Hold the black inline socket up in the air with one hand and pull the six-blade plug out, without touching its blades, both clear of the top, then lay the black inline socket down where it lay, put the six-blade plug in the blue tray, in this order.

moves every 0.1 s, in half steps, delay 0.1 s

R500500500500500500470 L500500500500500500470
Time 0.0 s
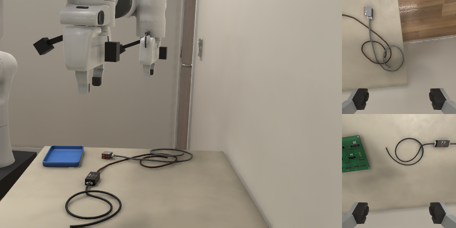C514 R459536438500600500507500600080e345467405 L481544552500600500507500600080e365469576

R499502502501496498500 L498504495499496502500
R499508504503492497500 L494508487497492503500
R497512507504486495500 L491516479493486506500
R497516509505482493500 L486522474493482508500
R495520513507476492500 L483528466492476510500
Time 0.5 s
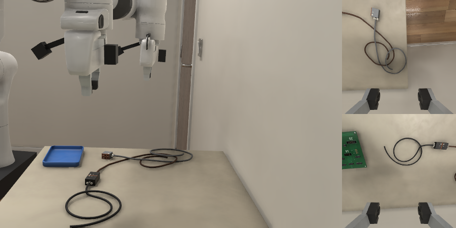C514 R459539440503600503497497600050e343467404 L479547548496600496496504600050e366469575

R494526515507470492500 L479530458490472511500
R494528517508468490500 L478534456489470513500
R493528519510468489500 L478534456488470515500
R494526515510470489500 L478534456488470515500
R494526515509470488500 L480534456487470512500
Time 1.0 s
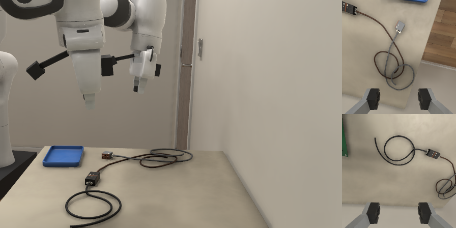C514 R457546444510599513466491594050e341467404 L473556536487598483467511594050e369470574

R493528519509468488500 L478534456487470512500
R493528519508468490500 L476532455489470513500
R494528517510470491500 L481532454489468513500
R494528517510470489500 L480534456487468512500
R494528517509468488500 L478534456487470512500
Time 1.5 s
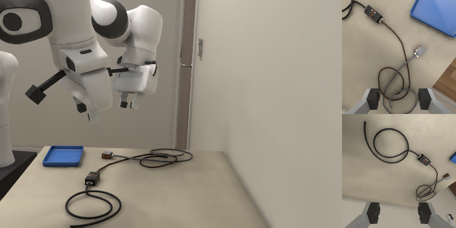C514 R456554449514596526438488578050e341467404 L467566523483593467438515577050e370471572

R494526517508468490500 L478534456488470515500
R494528517510470491500 L481534454489470513500
R494528517510470491500 L480532456487470512500
R492528516508468490500 L478532456487470512500
R493526519509468488500 L480534456489470513500
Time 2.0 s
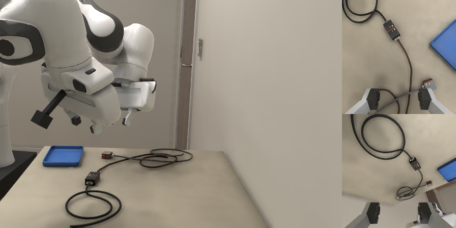C514 R454561454513592538416490553050e344467404 L462575511483586452416514553050e372472570

R493526519510470489500 L479534454489470513500
R494528517510470491500 L480534456487468512500
R492528516508468490500 L480534456487468512500
R492528516508468490500 L480534456489470513500
R494524517510472491500 L481530459490472511500
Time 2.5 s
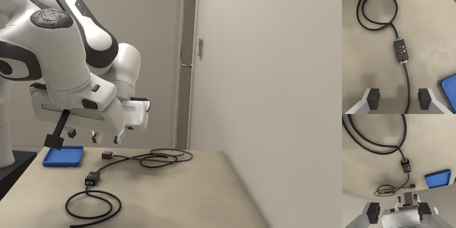C514 R452569459509587549403496524050e348468406 L456585498489578438403506524050e376474566

R494520515509476493500 L484526464490476509500
R494516511506480496500 L487522472493482508500
R497512507503486497500 L489516477493486506500
R499508504501492496500 L494508487497490503500
hold
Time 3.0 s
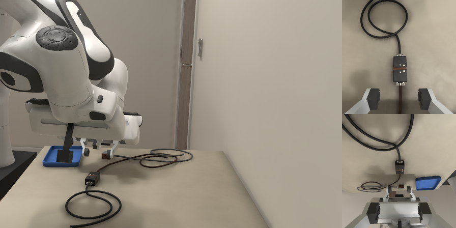C514 R451573461504584554400500507050e352469408 L453590491496573432400500507050e378475564

hold
hold
L500502500
L499508497
L500516494
L498528489
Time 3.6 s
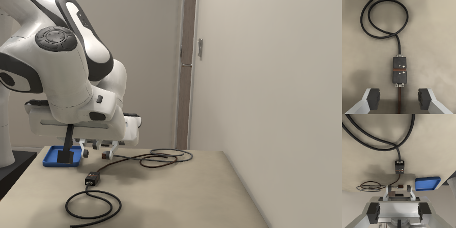C514 R451573461504584554400500507050e352469408 L453591491496573432400501507050e379476563

L497536486
L499536487
L500530489
L499524491
L498518493
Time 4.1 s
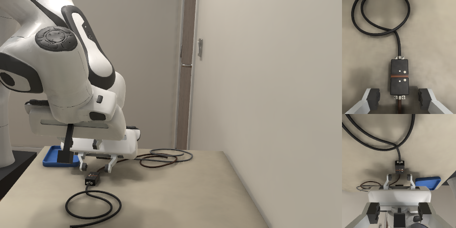C514 R451573461504584554400500507050e352469408 L452600487496573432400500507050e385480560

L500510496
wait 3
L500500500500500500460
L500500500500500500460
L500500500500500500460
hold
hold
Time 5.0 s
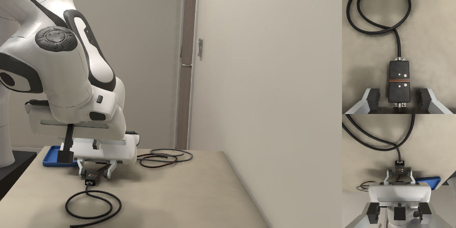C514 R451573461504584554400500507050e352469408 L452601487496573432400501507049e386481560

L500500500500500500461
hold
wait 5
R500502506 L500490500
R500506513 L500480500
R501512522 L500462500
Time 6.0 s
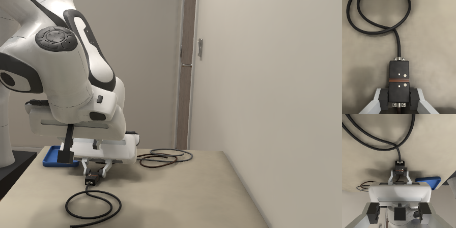C514 R451574462504584554400500507050e352469408 L452600487496573432400500507025e385480560

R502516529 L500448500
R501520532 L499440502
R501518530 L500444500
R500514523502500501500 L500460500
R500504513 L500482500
